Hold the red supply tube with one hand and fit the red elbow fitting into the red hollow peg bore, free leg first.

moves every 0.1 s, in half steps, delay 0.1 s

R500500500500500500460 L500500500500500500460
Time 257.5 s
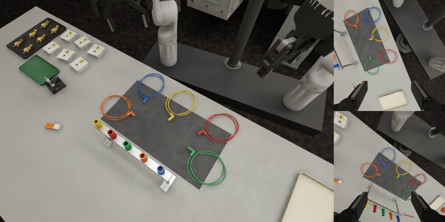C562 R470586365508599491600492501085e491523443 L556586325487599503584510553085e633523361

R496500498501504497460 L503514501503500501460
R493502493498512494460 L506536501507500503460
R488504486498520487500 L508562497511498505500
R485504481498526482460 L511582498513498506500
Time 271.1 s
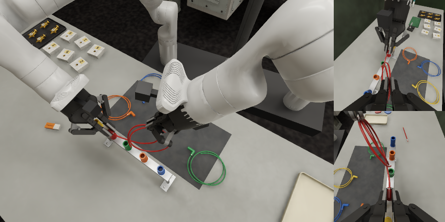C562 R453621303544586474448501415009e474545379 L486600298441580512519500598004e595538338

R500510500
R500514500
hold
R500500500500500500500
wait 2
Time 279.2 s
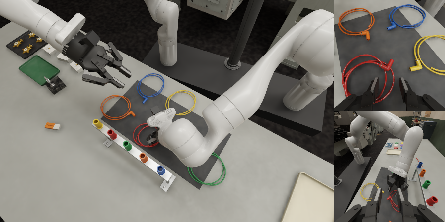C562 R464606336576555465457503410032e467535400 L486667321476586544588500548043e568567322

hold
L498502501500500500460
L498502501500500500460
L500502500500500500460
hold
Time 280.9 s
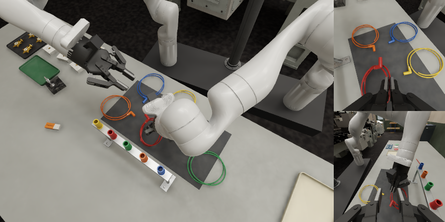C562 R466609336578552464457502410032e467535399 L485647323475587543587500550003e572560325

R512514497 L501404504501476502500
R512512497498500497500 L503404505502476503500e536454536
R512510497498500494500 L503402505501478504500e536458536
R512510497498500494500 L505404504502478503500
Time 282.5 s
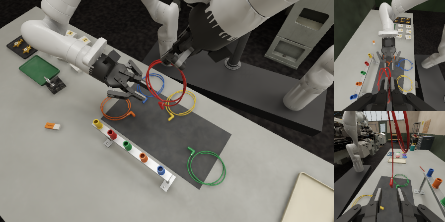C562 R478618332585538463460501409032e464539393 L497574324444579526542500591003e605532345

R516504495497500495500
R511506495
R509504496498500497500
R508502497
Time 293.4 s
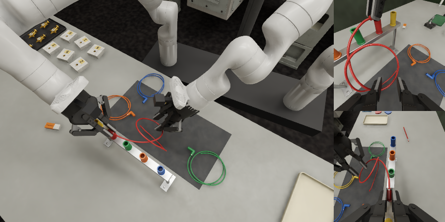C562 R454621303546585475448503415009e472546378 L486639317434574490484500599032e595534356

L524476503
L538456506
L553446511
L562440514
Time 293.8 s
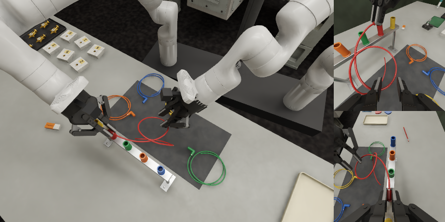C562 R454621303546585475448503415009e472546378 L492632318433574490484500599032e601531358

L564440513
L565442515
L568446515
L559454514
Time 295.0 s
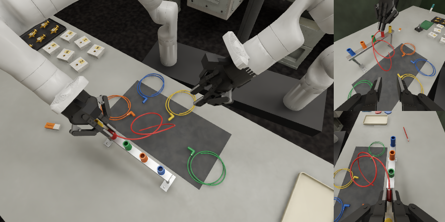C562 R454621303546585475447503415009e472546378 L515612324434574490484500599032e633523365

hold
hold
hold
hold
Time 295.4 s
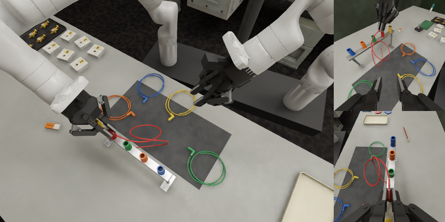C562 R454621303546585475448503415009e472546379 L515612324434574490484500599032e633523365

hold
hold
hold
hold
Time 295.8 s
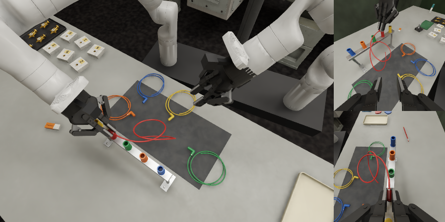C562 R454621303546585475448503415009e472546379 L515612324434574490484500599032e633523365

hold
hold
hold
hold
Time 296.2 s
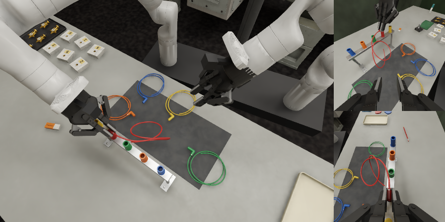C562 R454621303546585475448503415009e472546379 L515612324434574490484500599032e633523365

hold
hold
hold
R499500498500500500524
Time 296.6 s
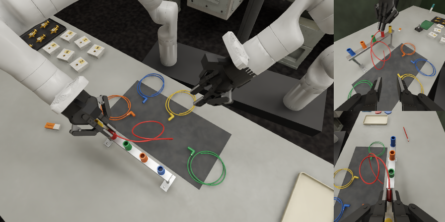C562 R454621303546585475448503415009e472546379 L515612324434574490484500599032e633523365

hold
hold
hold
hold
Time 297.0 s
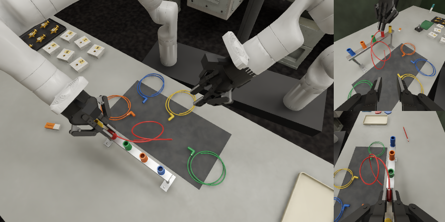C562 R454621303546585475448503415013e472546378 L515612324434574490484500599032e633523365

hold
hold
hold
hold
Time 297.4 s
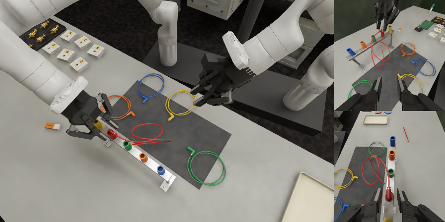C562 R454621303546585475448503415033e472546378 L515612324434574490484500599032e633523365

hold
hold
hold
hold
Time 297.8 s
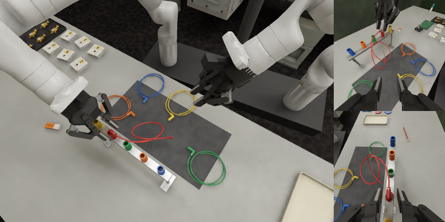C562 R454621303546585475448503415033e472546378 L515612324434574490484500599032e633523365

hold
hold
hold
hold
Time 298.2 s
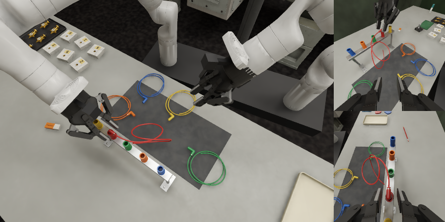C562 R454621303546585475448503415033e472546378 L515612324434574490484500599032e633523365

hold
hold
R493484507
R483466514
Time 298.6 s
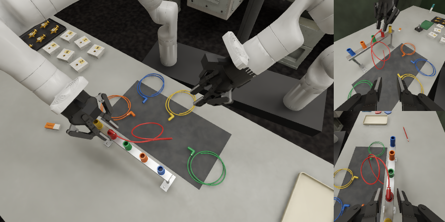C562 R454621303546585475448504415033e472546378 L515612324434574490484500599032e633523365

R473446525
R474438536
R478436546
R483444550
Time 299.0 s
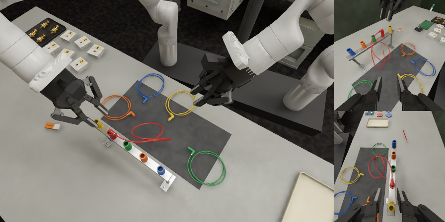C562 R448608310545585475447503415033e469544382 L515612324434574490484500599032e633523365

R488458544
R493470533
R498486518
hold
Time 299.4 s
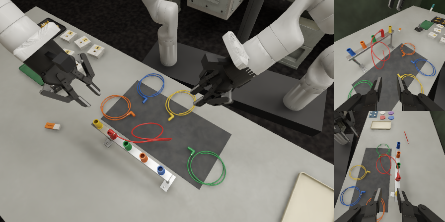C562 R446600319545585475447503415033e469540389 L515612324434574490484500599032e633523365

hold
hold
hold
hold
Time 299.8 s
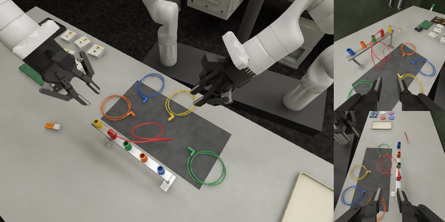C562 R446600319546585475447503415033e469540389 L515612324434574490484500599032e633523365

hold
hold
hold
hold
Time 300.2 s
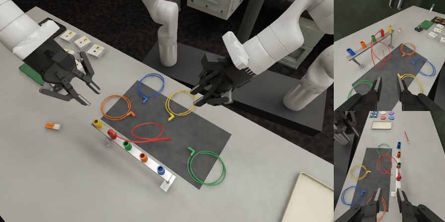C562 R446600319546585475448503415033e469540389 L515612324434574490484500599032e633523365

done
